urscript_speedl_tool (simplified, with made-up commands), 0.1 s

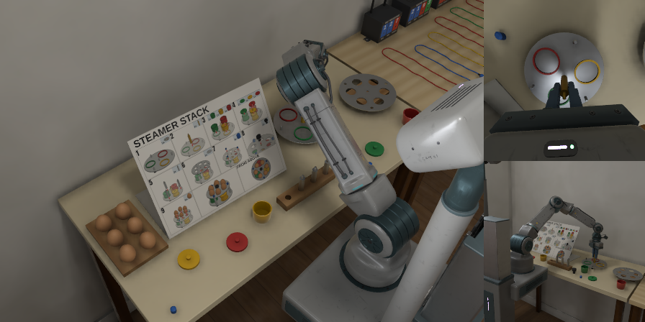R 204 1118 1211, 0 100 0, 96 0 28, 15. Base. Camera 1187, 0 75 66, 100 0 0

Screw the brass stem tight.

speedl(in_tool([0.000, 0.000, 0.000, 0.00, 0.00, 0.00]), a=5)
rq_move(194)
set_base([0.000, 0.000, 0.00])
